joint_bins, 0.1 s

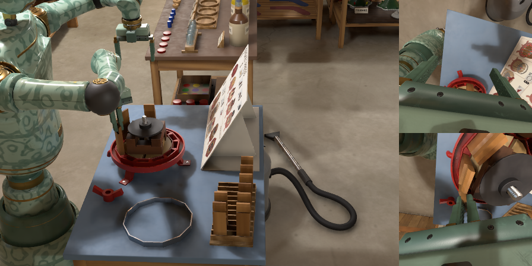R joints 101 22 -98 123 125 -116 26, 360 -86 970, 8 -19 -98, 92 39 0, 8. L joints 98 57 -78 122 -127 125 105, 407 243 1056, 0 0 -100, 99 -11 0, 110. Torso joints 321. Base. Camera 602 -1648 1915, 1 85 -53, 100 -4 -4

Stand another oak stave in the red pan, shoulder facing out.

128 128 128 128 128 128 128 0 128 128 128 128 128 128 128 255 128 128 128 128
